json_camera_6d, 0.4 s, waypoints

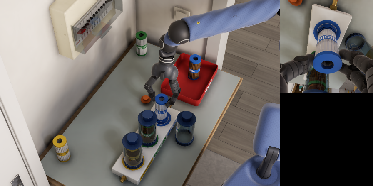R 91 27 1837, -8 85 51, 95 22 -22, 45, tips 0 -34 176, 15 35 178, -15 33 177. Camera 2472, -1 -63 -77
{"arm": {"position": [0.091, 0.027, 1.837], "rotation": [0.299, -0.470, 0.831, 0.951, 0.222, -0.216], "gripper": 0.045, "thumb": [0.000, -0.034, 0.176], "index": [0.015, 0.035, 0.178], "middle": [-0.015, 0.033, 0.177]}}

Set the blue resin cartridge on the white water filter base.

{"arm": {"position": [0.092, 0.043, 1.856], "rotation": [0.301, -0.469, 0.830, 0.950, 0.221, -0.219], "gripper": 0.030, "thumb": [0.000, -0.004, 0.165], "index": [0.015, 0.010, 0.170], "middle": [-0.015, 0.009, 0.171]}}
